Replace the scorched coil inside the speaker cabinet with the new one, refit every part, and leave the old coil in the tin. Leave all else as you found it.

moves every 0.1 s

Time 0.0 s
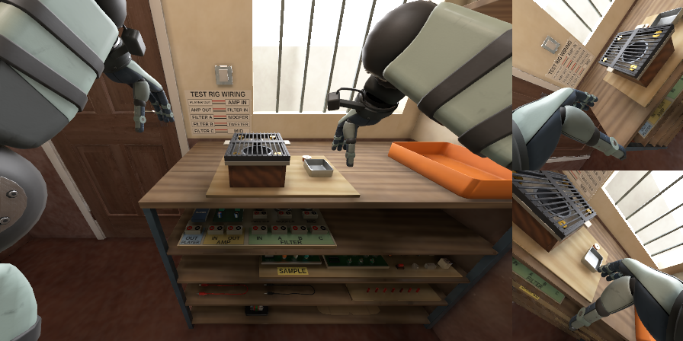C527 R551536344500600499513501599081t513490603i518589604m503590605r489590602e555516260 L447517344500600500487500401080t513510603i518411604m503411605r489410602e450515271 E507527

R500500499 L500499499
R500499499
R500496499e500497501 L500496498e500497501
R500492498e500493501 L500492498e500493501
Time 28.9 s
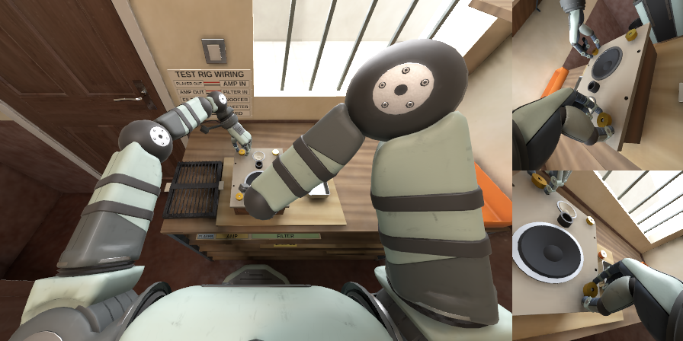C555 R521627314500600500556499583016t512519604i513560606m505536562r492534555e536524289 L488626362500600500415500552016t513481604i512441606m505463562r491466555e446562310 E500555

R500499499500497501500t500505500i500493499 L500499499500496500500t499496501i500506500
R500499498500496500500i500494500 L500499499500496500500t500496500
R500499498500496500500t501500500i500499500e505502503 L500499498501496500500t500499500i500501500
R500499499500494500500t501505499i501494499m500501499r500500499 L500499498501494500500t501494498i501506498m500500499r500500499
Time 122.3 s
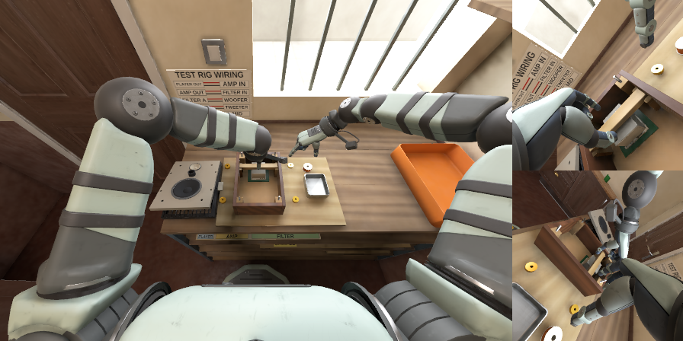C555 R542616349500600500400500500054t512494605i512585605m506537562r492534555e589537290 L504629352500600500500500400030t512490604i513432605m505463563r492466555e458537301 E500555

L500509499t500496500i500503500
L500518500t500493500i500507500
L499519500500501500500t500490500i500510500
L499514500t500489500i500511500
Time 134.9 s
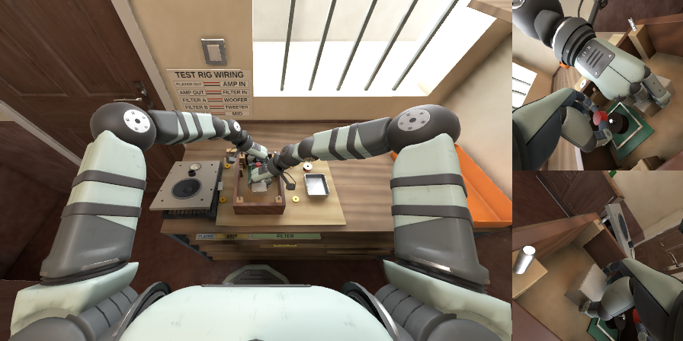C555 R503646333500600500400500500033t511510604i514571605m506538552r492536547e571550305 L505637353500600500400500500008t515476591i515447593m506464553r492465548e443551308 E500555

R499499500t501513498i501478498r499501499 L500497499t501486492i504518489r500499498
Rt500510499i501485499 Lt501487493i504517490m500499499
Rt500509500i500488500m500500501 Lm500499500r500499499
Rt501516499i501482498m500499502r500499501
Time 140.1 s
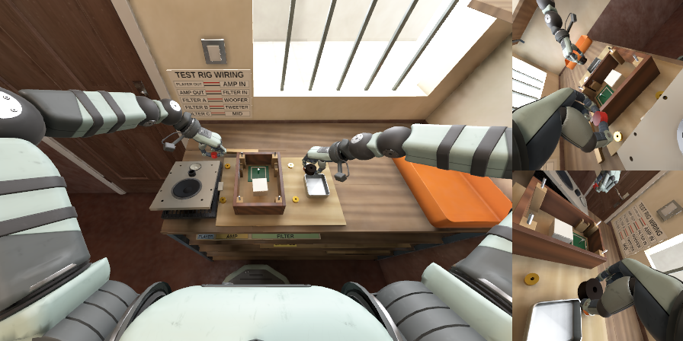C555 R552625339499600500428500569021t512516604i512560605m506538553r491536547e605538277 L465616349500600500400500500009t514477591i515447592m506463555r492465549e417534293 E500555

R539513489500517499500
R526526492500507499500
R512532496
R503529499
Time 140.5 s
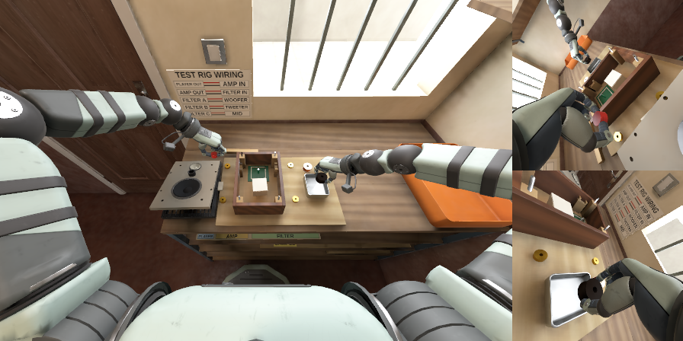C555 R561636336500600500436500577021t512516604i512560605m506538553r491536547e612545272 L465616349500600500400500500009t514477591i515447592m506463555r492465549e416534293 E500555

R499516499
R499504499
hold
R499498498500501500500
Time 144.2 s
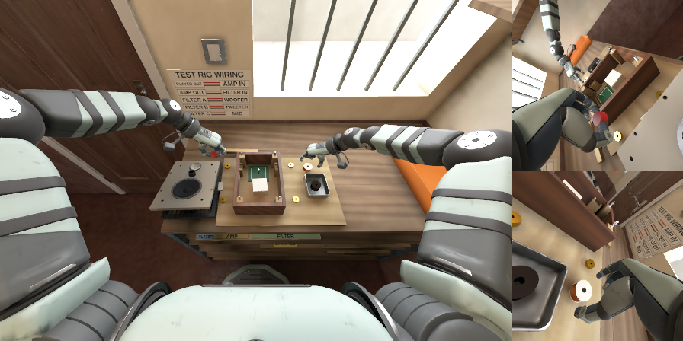C555 R558644360500600500410500543041t513503604i512577606m505536562r492534555e595555295 L465616349500600500400500500009t514477591i515447592m506463555r492465549e417534293 E500555

R498518499t500509500i501493499
R499514499t500511500i500491500
R499507499t500510500i500490500
Rt500510500i500489500
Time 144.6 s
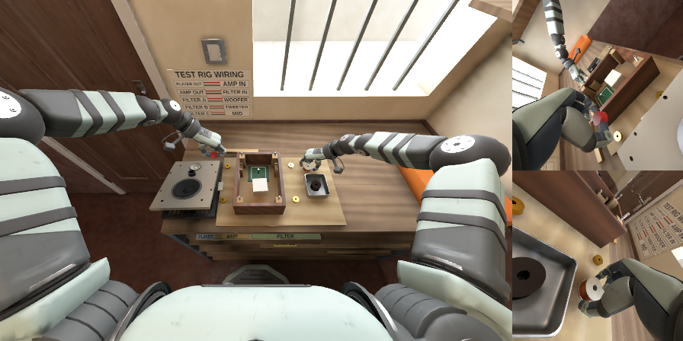C555 R557651360500600500410500543025t513514604i513567605m505536562r492534555e594559296 L465616348500600500400500500009t514477591i515447592m506463555r492465549e417534292 E500555

Rt500508500i500490500
Rt500500499i500497500
Rt501506498i501492498m500500498r500500498
Rt501513497i502486497m500500497
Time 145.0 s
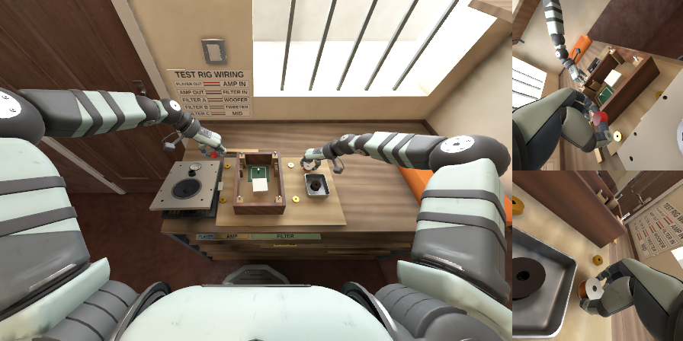C555 R557651360500600500410500543021t513516604i513562605m505536562r492534555e594559297 L465616349500600500400500500009t514477591i515447592m506463555r492465549e417534293 E500555

R500496499i501488497r500500497
R500490499t501516497i501486497m500500497
R500478499500498500500i501485497r500500498
R499467498500496500500m500500497r500500498
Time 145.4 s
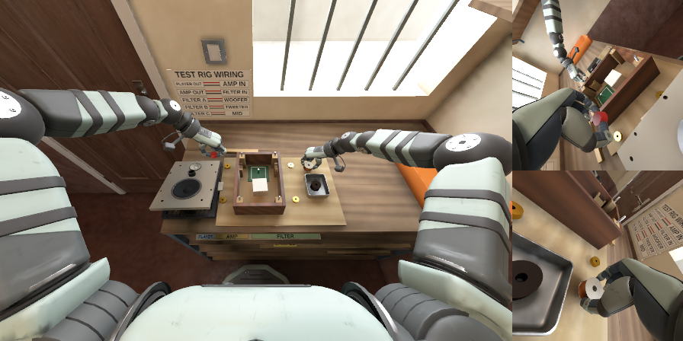C555 R557647360500600500409500542019t513517604i512561605m505537558r492534552e594557295 L465616348500600500400500500009t514477591i515447592m506463555r492465549e417534292 E500555

R499454499500494500500r500500498
R498447499500493500500
R490448497500492500500m500500498r500501498
R479455496500491500500
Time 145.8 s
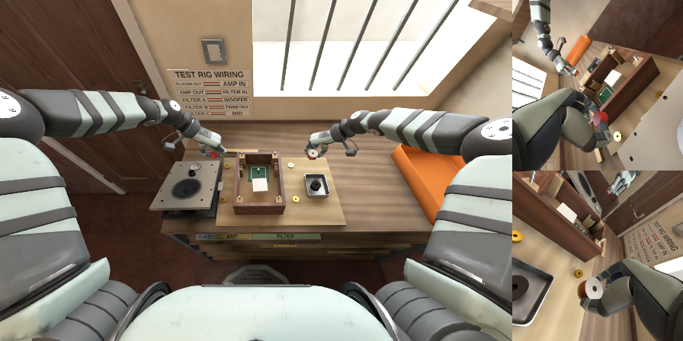C555 R555626360500600501406499533019t513517604i512561605m505537556r492534549e593545292 L465616349500600500400500500009t514477591i515447592m506463555r492465549e417534293 E500555

R463472494500491500500e485488504
R451490491499491500500m500501498r500501498e480495510
R445498490499491500500e476499514
R444499490500490500500e473500514
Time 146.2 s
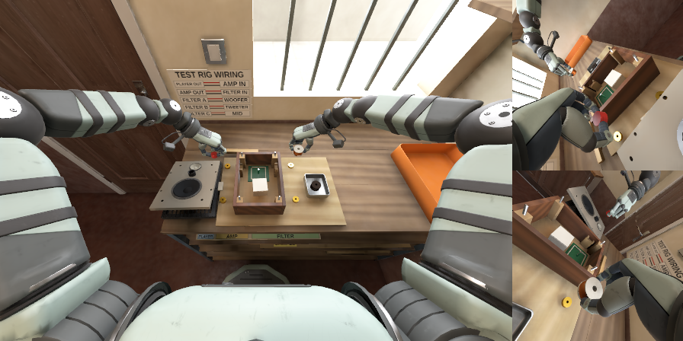C555 R537620357500600500402500520020t513517604i512561605m505537554r492536547e586540295 L465616349500600500400500500009t514477591i515447592m506463555r492465549e417534293 E500555

R444499490501491500500e471502515
R444499490500491500500
R446500490500490500500
R450504491501490501500
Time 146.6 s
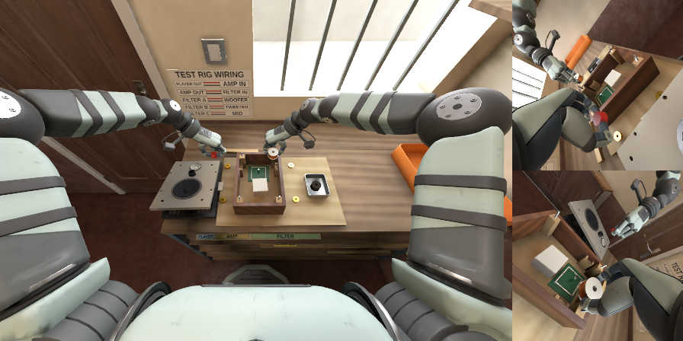C555 R513620354501600500400501505020t513517604i512561605m505538553r492536547e573540300 L465616349500600500400500500009t514477591i515447592m506463555r492465549e417534293 E500555

R464517493500494501500
R481529495
R494533497
R500528499501500500500
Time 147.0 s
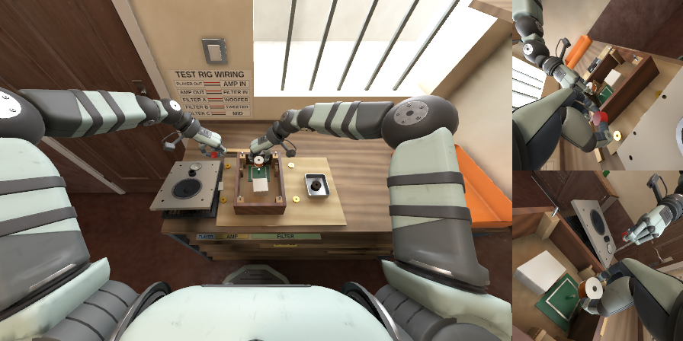C555 R503630352500600499400500500020t513517604i512561605m505538553r492536547e566547304 L465616348500600500400500500009t514477591i515447592m506463555r492465549e417534292 E500555

R502516499
R501505498
R500499498
hold
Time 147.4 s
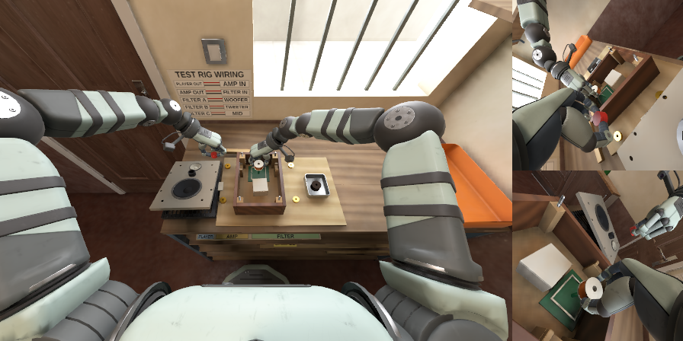C555 R503635352500600500400500500020t513517604i512561605m505538553r492536547e565549305 L465616348500600500400500500009t514477591i515447592m506463555r492465549e417534292 E500555

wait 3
R501498499
hold
hold
R501499498
hold
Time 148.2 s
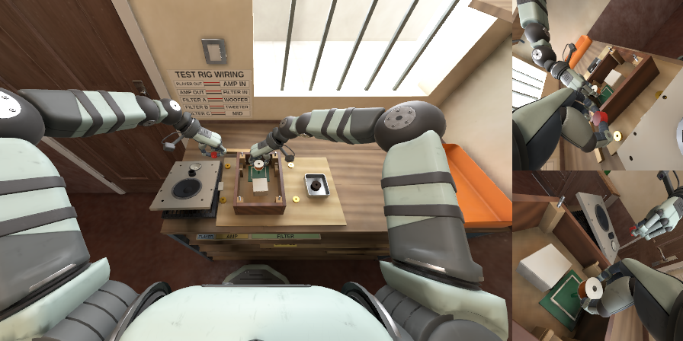C555 R503634352500600500400500500020t513517604i512561605m505538553r492536547e565549305 L465616348500600500400500500009t514477591i515447592m506463555r492465549e417534292 E500555

R501500499
R501503499
R501505499499500501500
R501505499
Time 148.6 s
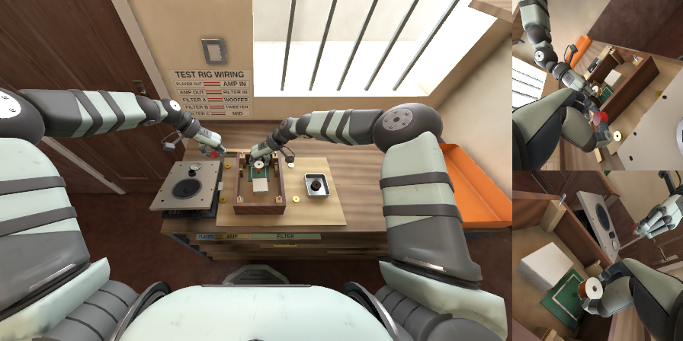C555 R503636352499600499400499500020t513517604i512561605m505538553r492536547e565550306 L465616348500600500400500500009t514477591i515447592m506463555r492465549e417534292 E500555

R501505499
R500504499
R500504499
R501504499t500515497
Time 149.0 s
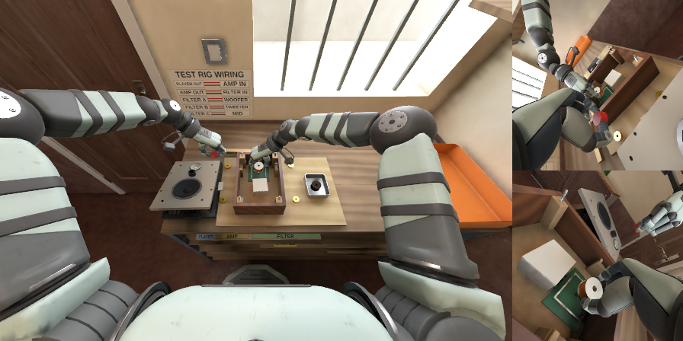C555 R503638352499600499400499500020t513517604i512561605m505538553r492536547e565552306 L465616348500600500400500500009t514477591i515447592m506463555r492465549e417534292 E500555

R501504499 Lt498498499
R501504499
R500504498
R500504498
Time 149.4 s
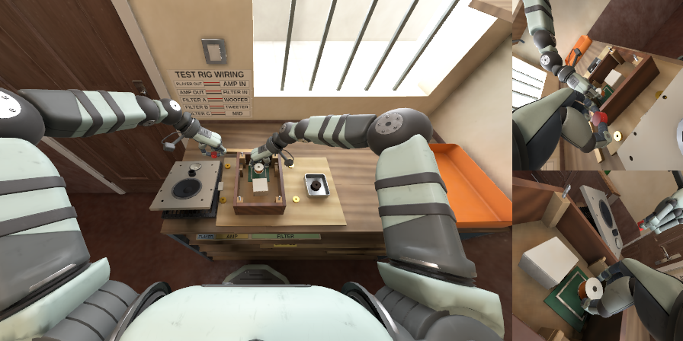C555 R503641352499600499400499500020t512517604i512561605m505538553r492536547e565553307 L465616348500600500400500500009t513477591i515447592m506463555r492465549e417534292 E500555

R501505499
R501505499
R501505499
R500504499 Lt501498499
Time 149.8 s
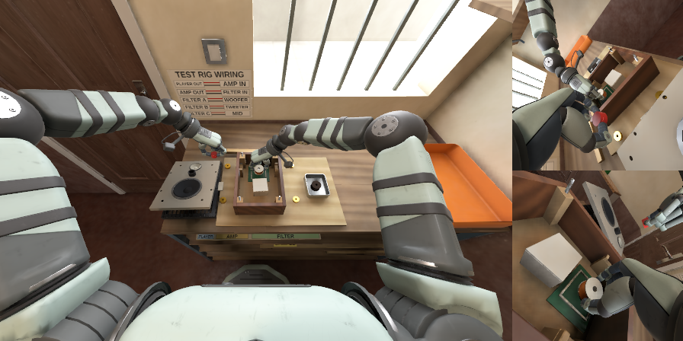C555 R503643352499600499400499500020t512517604i512561605m505538553r492536547e564555307 L465616348500600500400500500009t513477591i515447592m506463555r492465549e417534292 E500555

R500504499
R500505498
R501505498
R501505498
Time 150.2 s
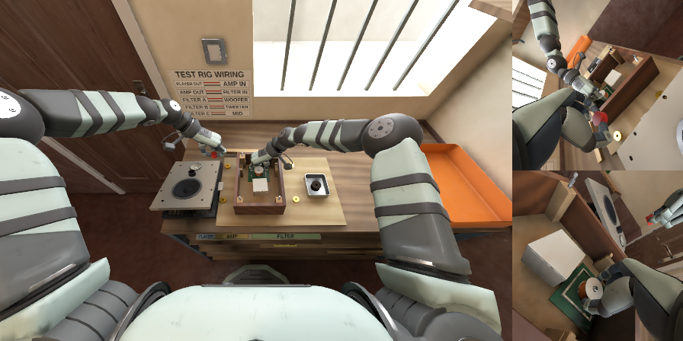C555 R503646352499600499400499500020t511517604i512561605m505538553r492536547e564557308 L465616348500600500400500500009t514477591i515447592m506463555r492465549e417534292 E500555

R501505499
R500504499
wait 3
Rt501509498i501491498 Lt500496498i501507497
R501500499t500502500i500498500 Lt501491496i502511494m500500501
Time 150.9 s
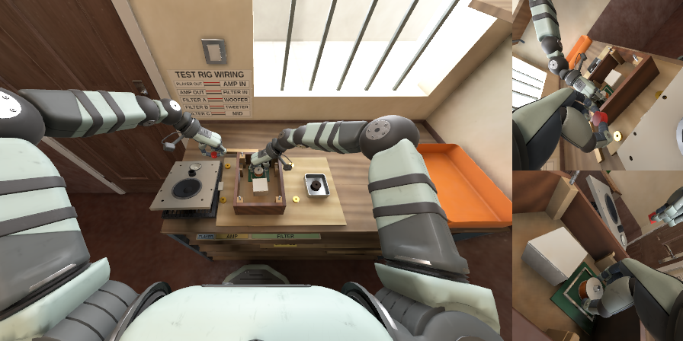C555 R503647352499600499400499500020t511517604i512561605m505538553r492536547e564558308 L465616349500600500400500500009t514477591i515447592m506463555r492465549e417534293 E500555

R501499499t500499500i500501500 Lt501486494i503515491m500499500
Li503516491m500500499r500499499
R501498499t500499500i500501500 Lt502485493m500500498
R501496498t500499500 L503500499r500499498
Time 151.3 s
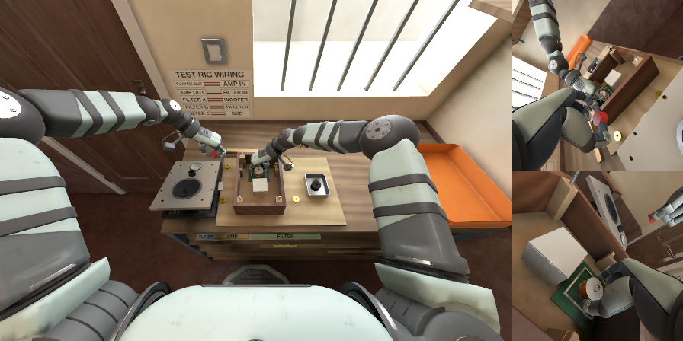C555 R503647352499600499400499500023t511515604i512564605m505538553r492536547e564558308 L465616349500600500400500500009t512477591i517448592m506463554r492464548e417534292 E500555

R501486498t500496500i500504500 L517501500502500500500
R500476496t501493500i501508500m500499504r500499503 L529503501503500500500
R501474486t501490500i501510500m500499506r500498505e510482494 L523502501
R502478475t501489500i500510500m500499506r500498506 L514500500501500500500
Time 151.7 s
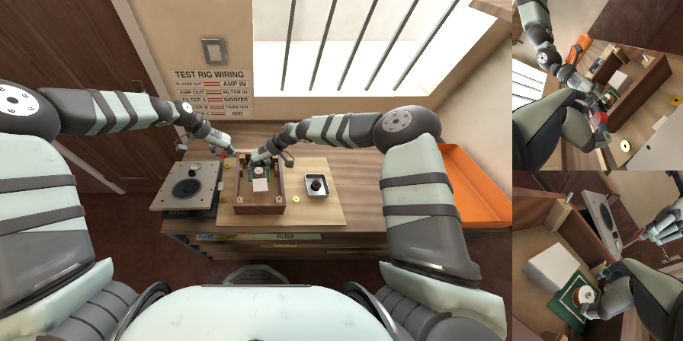C555 R503638348499600499400499500035t512507604i513573605m505536558r492534551e566552306 L473617349500600503400500500009t513477591i517448592m506463553r492464547e421534294 E500555

R502487467t501489500i500510500m500500505r500499505 L526502501503500500500
R501495464t501489500i500510500 L546506503505500500500
R502500468500500499500t500491500i500508499m500500502r500500502 L557509504507500500500
R502501475t500495500 L556510505507500499500t504485493e531511515
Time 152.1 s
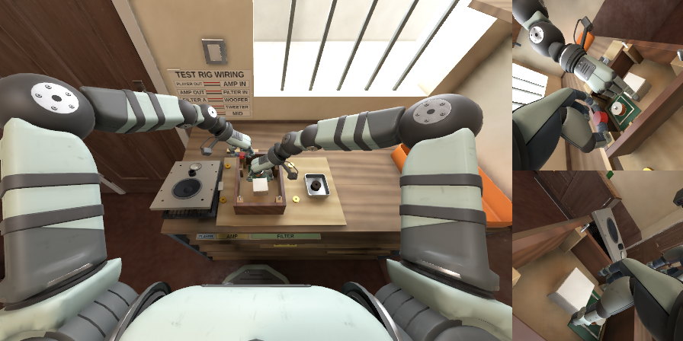C555 R504636335500600500400500500054t512493604i512584605m505536562r492533555e571544302 L493621351500600510400500500009t513477591i517448592m506463553r492464547e430535299 E500555

R501500485 L544515503505500499500t505482491i502518488e525516514
L529520502503500500500t505485493i501516490m500499499
L517525501
R499499499501500500500 L510528500t502485493i503515491
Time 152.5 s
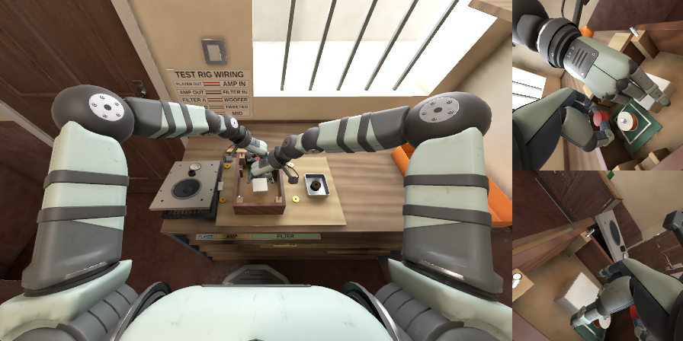C555 R504636332500600500400500500054t512493604i512582606m505536562r492533555e572543302 L504630352500599513400500500009t517477591i515448592m506462552r492464547e440541304 E500555

L504529499
L501525498t500485493
L499515498
hold
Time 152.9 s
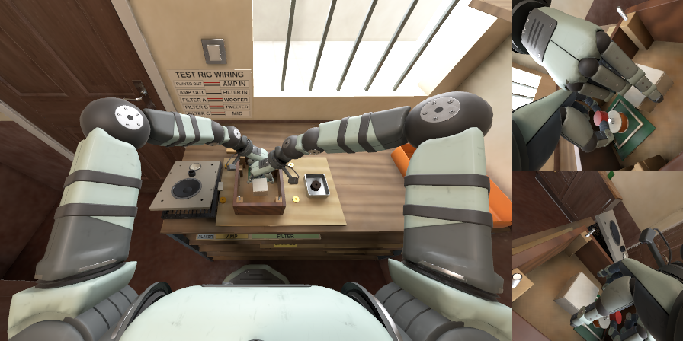C555 R504636332500600500400500500054t512493604i512582606m505536562r492533555e572543301 L505639352500599513400500500009t516477591i517448592m506462552r492464547e442548306 E500555

hold
L500499498
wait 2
R499500499
hold
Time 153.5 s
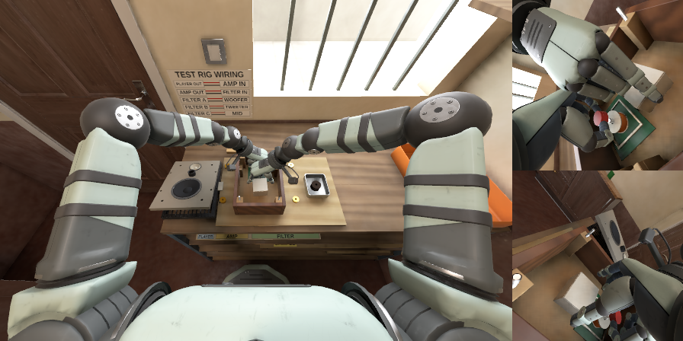C555 R504636332500600500400500500054t513493604i512582606m505536562r492533555e572543301 L505639352500599513400500500009t515477591i517448592m506462552r492464547e442548307 E500555

hold
hold
L500503500503500500500t502483492i502517489
L500506501506500500500
L500507500
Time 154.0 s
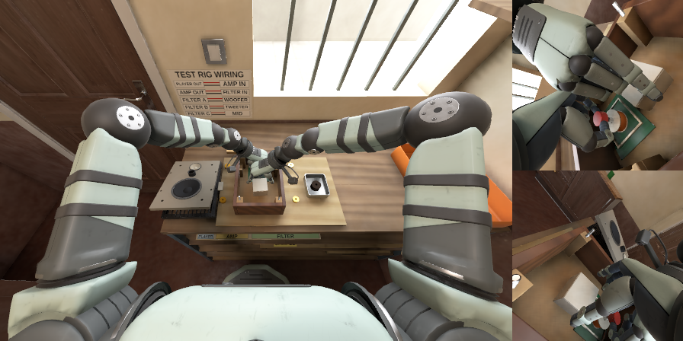C555 R504636332500600500400500500054t513493604i512582606m505536562r492533555e572543301 L505640353500598517400500500009t516477591i515448592m506462552r492464547e442548307 E500555

L500505500502500500500t501483491
L500505499
L500506499
L500507499
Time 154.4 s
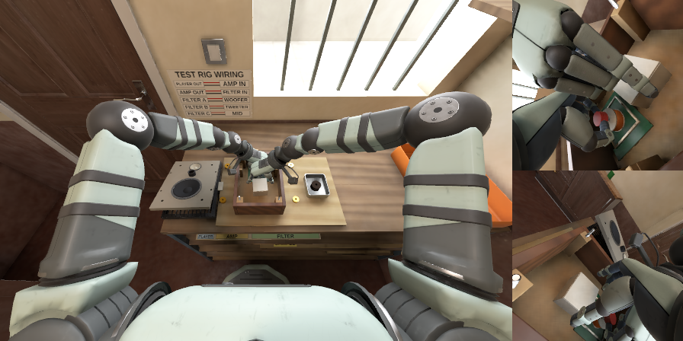C555 R504636332500600500400500500054t513493604i512583606m505536562r492533555e572543302 L505642353501598519400501500009t516477591i515448592m506462552r492464547e443550307 E500555

L500510499t501481490i504518488
R500500500 L500515499t501478488i505521485
L500514499t500481490i504518488
L499514499t501478488i505521486
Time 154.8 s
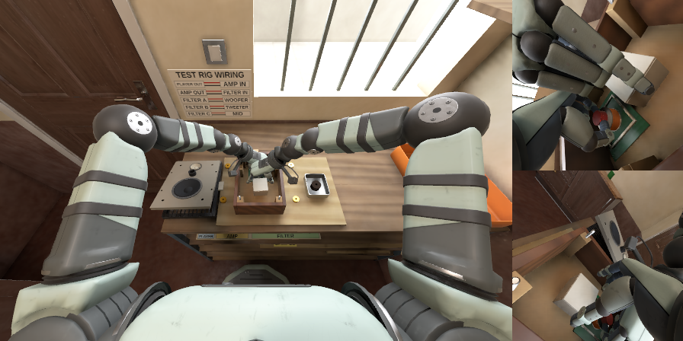C554 R504636333500600501400500500054t513493604i512583606m505536562r492533555e572543303 L506645354501598520400501500009t517477590i515448591m506462552r492464547e443552309 E500555

L500514499t501475486i506524484
Lt501472483i506526481
Lt502470481i507528478
L500512499t503468477i508529474
L500508499
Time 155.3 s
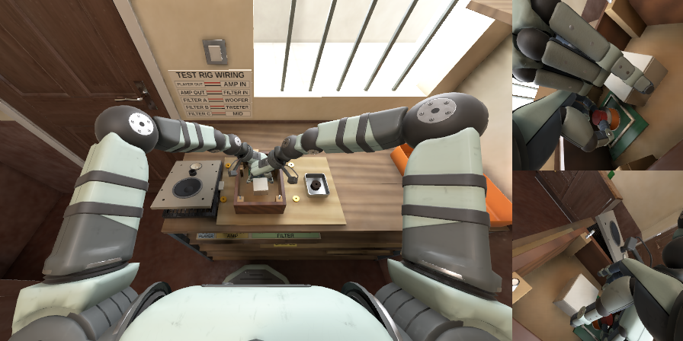C554 R504636334500600501400500500054t513493604i512583606m505536562r492533555e573544303 L506645355501598520400501500009t517476590i515447591m506462552r492464547e444553310 E500555

L501503499i508530475
L502499499t503469478
L502496499
L502495499
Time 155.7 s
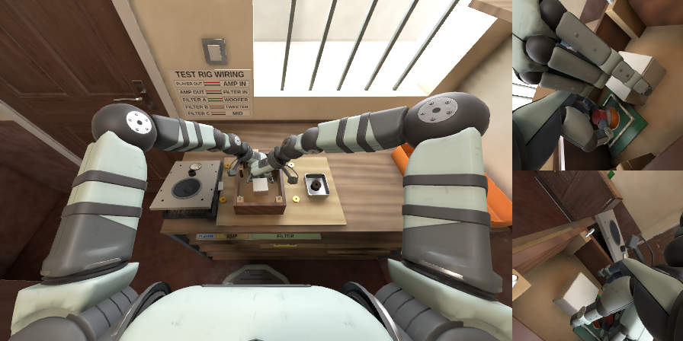C555 R504636333500600500400500500054t513493604i512583606m505536562r492533555e572543302 L505644353500598519400500500008t517475591i515446592m506462552r492464547e443551308 E500555

L502494499
Lt502470476i508531473
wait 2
L500499498500500500500
hold
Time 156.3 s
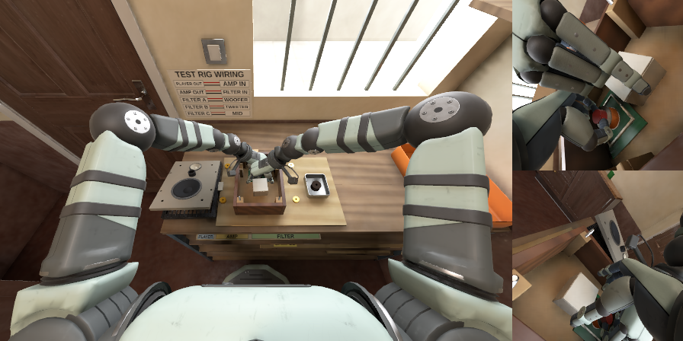C555 R504636332500600500400500500054t513493604i512584606m505536562r492533555e572543301 L505644353500598519400500500007t517474591i514445592m506462552r492464547e443551307 E500555

hold
hold
L500499499
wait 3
R501508499500496500500t500503500i500500499 L502497499t501477484i506526482
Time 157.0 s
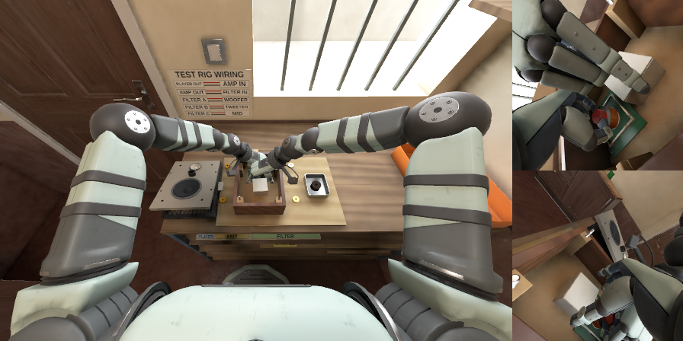C555 R504636332500600500400500500054t513493604i512584606m505536562r492533555e572543301 L504644353500598518400500500007t517473591i514445592m506462552r492464547e443551308 E500555

R502517499500493500500t500506500i500496500 L503495499t500493497i502509497
R502519498500494500500t500509500i500494500 L503494499t500501500i500499500
R502514498500497500500t500510500i500493499 L502495499501500499500
R501507498t500510500 L502496499i499498499
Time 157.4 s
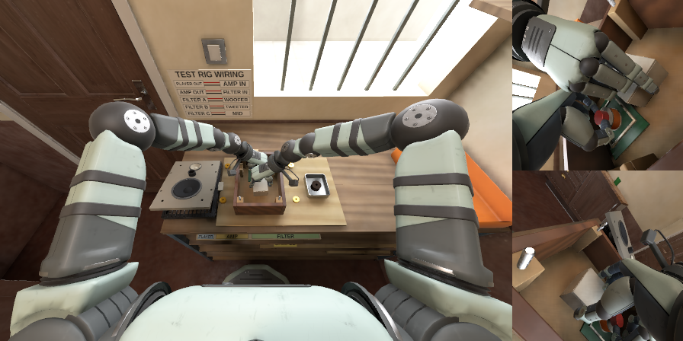C555 R504643332500600500400500492041t513502605i512575607m505536562r492533555e571548304 L505644353501598519400501500011t518477592i515445592m506462552r492464547e443550307 E500555

Rt500505500 L501494499t499499499i499498500
Rt500501500i500497499 L501483500t499501499i499496500
Rt500502500i500499500 L500470500t498506499i499494500m500501503r500501503
R501496499t500508500i500494501m500500498r500501499 L498457499t497510499i499492500m500502506r500501504
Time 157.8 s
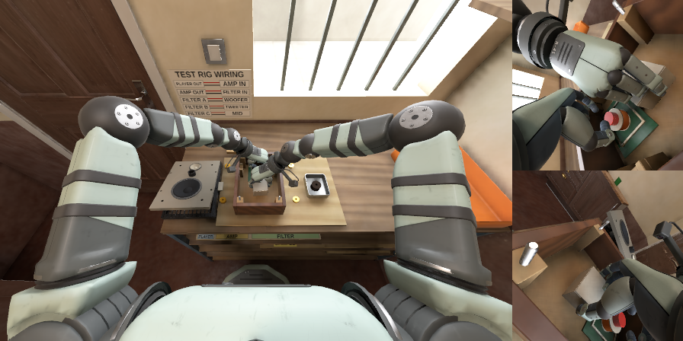C555 R504644332500600500400500492036t513506605i512573605m505536562r492533555e570548304 L505637353501598519400501500015t517479591i514440592m506462553r492464547e442546306 E500555

R500490498t501514499i501489500m500500497r500500497 L492451499499498500500t497509500i499493499m500501507r500501504
R500481498i501488500 L477458502497489499500t498505499i500496499m500501506r500501504
R499474501t500513499i501486499m500500497r500500498 L461471505495479498500m500500504r500501504
R498474510500501500500t500513499r500500498 L449484506493474498500t499500500r500501504
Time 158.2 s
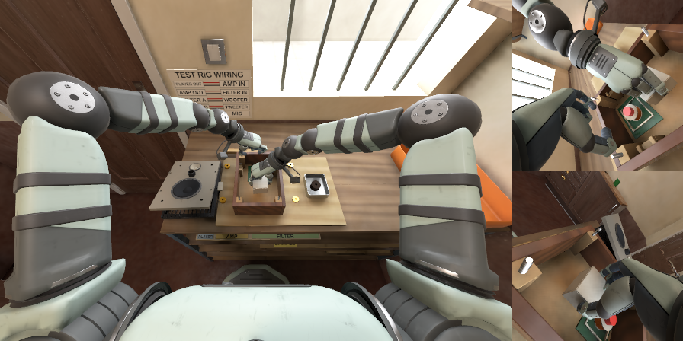C555 R504637333500600500400500492033t513509605i513572606m505536559r492534552e571543302 L496620354499599515401502484025t514487590i513434591m506464561r492465553e433534299 E500555

R497478520500502500500m500500497r500500498 L446491506493473498500
R497487530500503500500t501514499r500500498 L445494507493473498500m500500501e466499487
R498497534500504500500 L449495506493475498500
R498504531501504499500m500500498r500501498 L457497505494479498500
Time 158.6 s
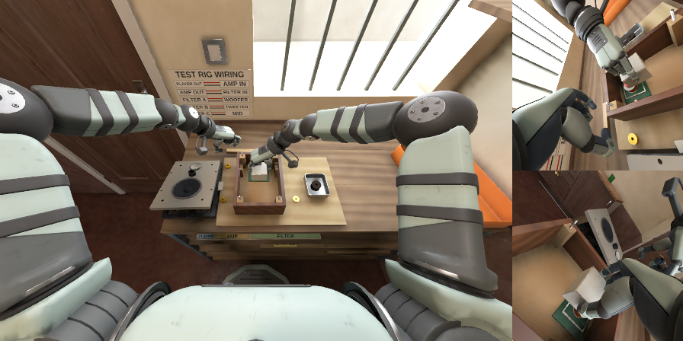C555 R504631344500600500400500496033t513508605i513572606m505536556r492534550e568544303 L474617358499600504415502448025t513487591i513434591m506464562r492466555e419532293 E500555

R498509524503504498500 L469497503496484499500
R499515512504502497500 L484497500498492500500
R500517503504501496500m500501498r500501499
R501511499 L501499499500500500500
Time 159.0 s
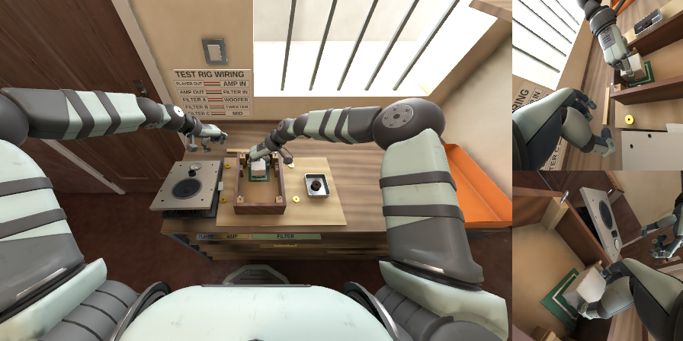C555 R503637351505600504400505500033t513508605i513572606m505537554r492535548e563548305 L465616358500600500423500436025t513487591i513434591m506464562r492466555e415532290 E500555

hold
R501500499501500500500
hold
hold
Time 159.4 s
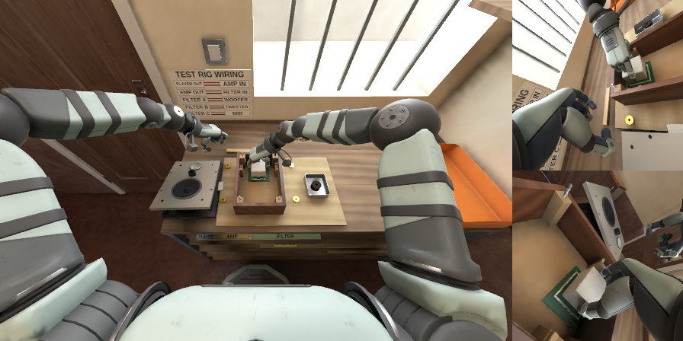C555 R503638351505600505400505500034t513508605i513572606m505537553r492535548e563548306 L465616359500600500423500436025t513487591i513434591m506464562r492466555e415532290 E500555

hold
hold
R501499498
hold
hold
R501499499
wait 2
Li499500502
Lt501504506i499495508
Lt501512512i499486512
